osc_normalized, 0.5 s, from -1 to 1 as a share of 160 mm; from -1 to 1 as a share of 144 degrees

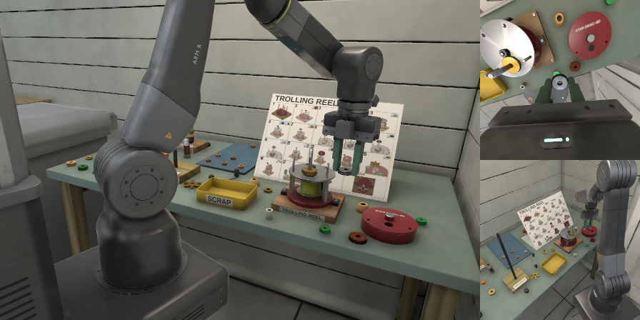R 474 -193 158, 0 0 -100, 3 -100 0, 33. Base. Camera -208 -483 417, 70 63 -33, 67 -74 2

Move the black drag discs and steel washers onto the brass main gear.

[0.147, 0.521, 0.225, -0.001, 0.000, 0.071, 1.00, 0.000, 0.000, 0.000]
